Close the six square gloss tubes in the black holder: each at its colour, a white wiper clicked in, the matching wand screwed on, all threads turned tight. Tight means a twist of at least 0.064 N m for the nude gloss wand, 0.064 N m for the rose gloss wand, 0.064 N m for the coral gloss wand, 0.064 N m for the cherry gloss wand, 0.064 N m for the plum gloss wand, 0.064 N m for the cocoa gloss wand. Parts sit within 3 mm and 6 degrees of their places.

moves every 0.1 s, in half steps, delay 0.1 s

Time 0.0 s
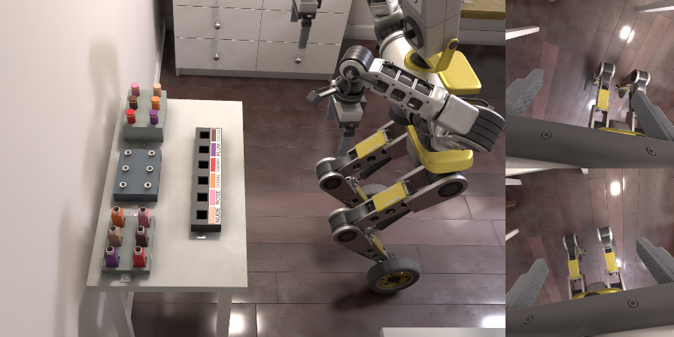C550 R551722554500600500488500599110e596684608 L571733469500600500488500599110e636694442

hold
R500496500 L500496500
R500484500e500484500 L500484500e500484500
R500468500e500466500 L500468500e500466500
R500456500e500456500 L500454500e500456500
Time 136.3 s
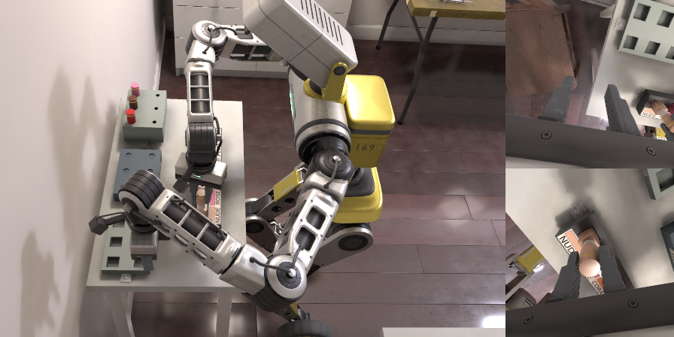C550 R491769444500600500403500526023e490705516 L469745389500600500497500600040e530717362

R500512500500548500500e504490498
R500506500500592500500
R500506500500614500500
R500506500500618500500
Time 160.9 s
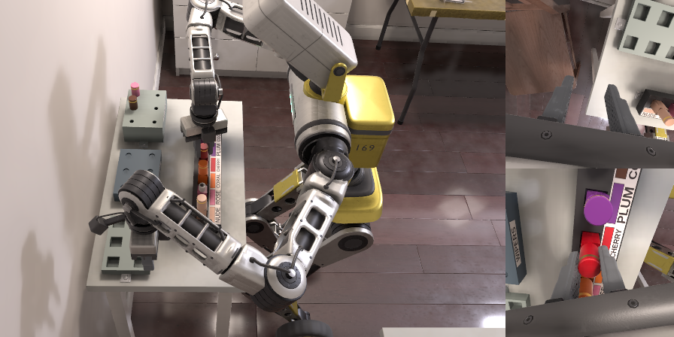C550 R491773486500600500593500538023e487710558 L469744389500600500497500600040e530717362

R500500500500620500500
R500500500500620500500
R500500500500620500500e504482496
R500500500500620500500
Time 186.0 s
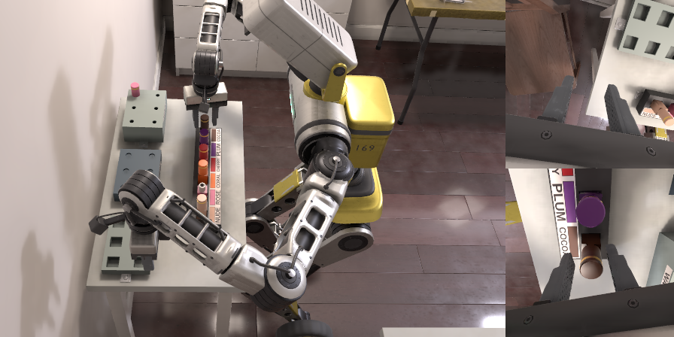C550 R490774514500600500403500476040e499714586 L469744389500600500497500600040e530717362

R484468510500406502500
R470476517500396500500
R461484523500390500500
R459488525500388500500e510502512
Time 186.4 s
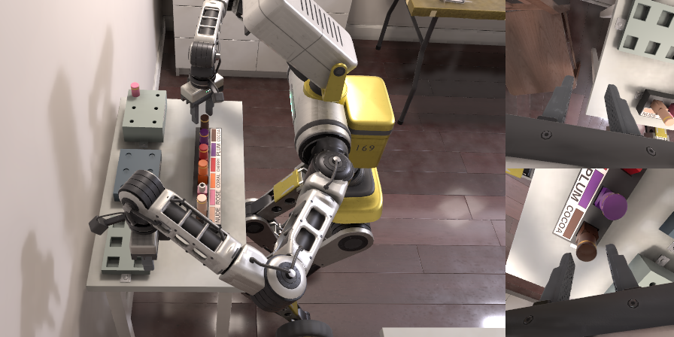C550 R487768516500600500436500423040e500713587 L469744389500600500497500600040e530717362

R459490525500388500500e508498508
R459492523500388502500
R459492523500390502500
R459492525500390500500
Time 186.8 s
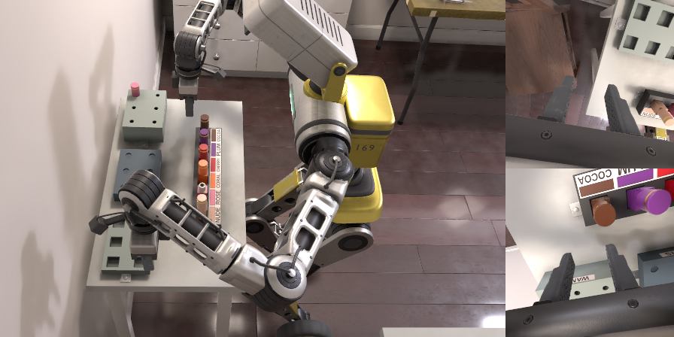C550 R478766521500600500513500401040e502714590 L469745389500600500497500600040e530717362

R457494525500388500500
R457496525500388502500
R459496525500388502500
R459494525500388500500e500500500
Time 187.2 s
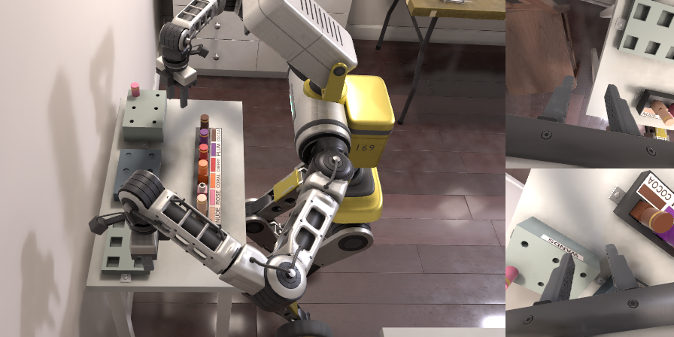C550 R469764527500600500581500442040e503716590 L469745389500600500497500600040e530717362

R457496523502388500500e498496498
R457496523500388502500
R457496525500388500500
R459498525500390500500
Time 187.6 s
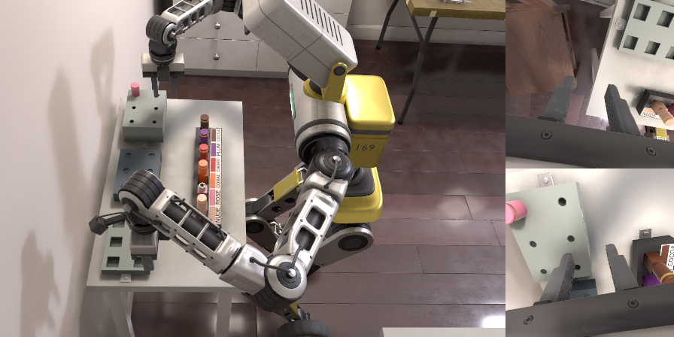C550 R460763532500600500598500521040e502716590 L469745389500600500497500600040e530717362

R459500523500390500500
R457498525500388500500
R457498525500388502500
R455502525500394502500
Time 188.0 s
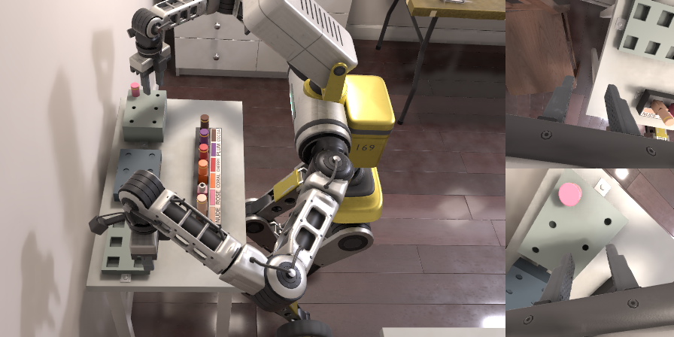C550 R451763538501600500552500586040e501718589 L469745389500600500497500600040e530717362

R443512533500426500500e488496484
R435524538502462500500e483500478
R455538527
R484552510500496502500
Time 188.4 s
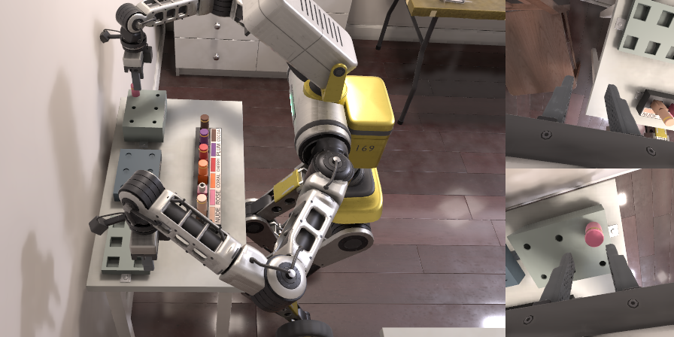C550 R439765544501600500499500600040e498718585 L468744389500600500497500600040e530717362

R500548500
R502530500
R500512500
R500504500
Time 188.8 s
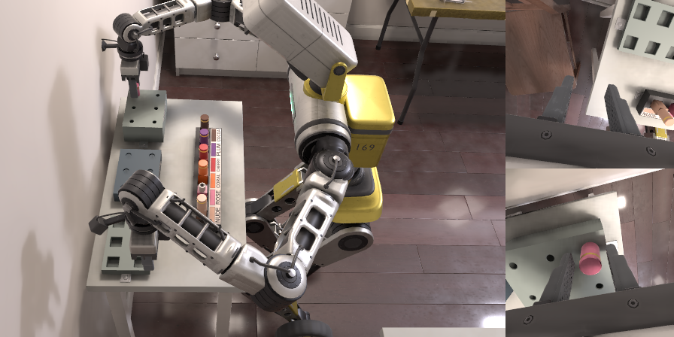C550 R437774546500600500497500600040e498722585 L469745389500600500497500600040e530717362

hold
hold
R500500500500500500480
hold
hold
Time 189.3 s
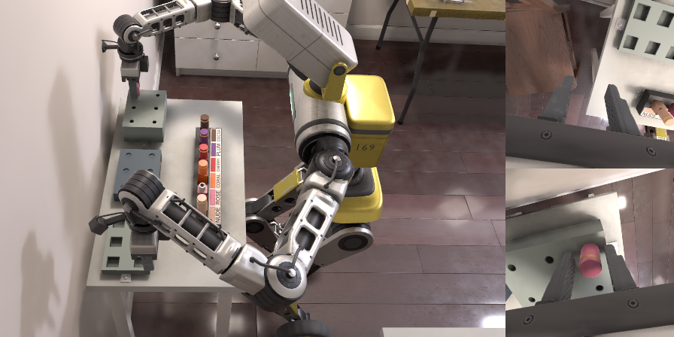C550 R437775546500600500497500600023e498722585 L469745389500600500497500600040e530717362

hold
R500500500500500500495
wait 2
R500496500
R500492500
R500476500
R500458500
